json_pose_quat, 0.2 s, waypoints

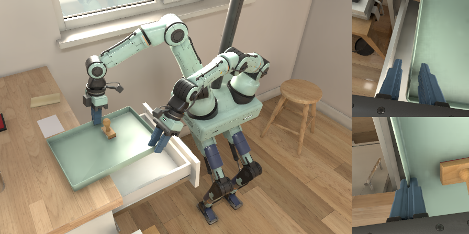R -109 -622 174, 1 -18 -98, 100 7 0, 3. L 142 -499 177, 4 -57 -82, -100 -7 0, 29. Camera 811 -827 914, -66 41 -63, 53 85 -1
{"right": {"position": [-0.109, -0.622, 0.174], "rotation": [0.065, 0.680, 0.728, -0.060], "gripper": 0.003}, "left": {"position": [0.142, -0.499, 0.177], "rotation": [0.204, 0.698, -0.651, 0.220], "gripper": 0.029}}

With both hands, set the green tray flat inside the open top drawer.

{"right": {"position": [-0.108, -0.622, 0.174], "rotation": [0.063, 0.680, 0.728, -0.057], "gripper": 0.000}, "left": {"rotation": [0.205, 0.698, -0.650, 0.221], "gripper": 0.000}}
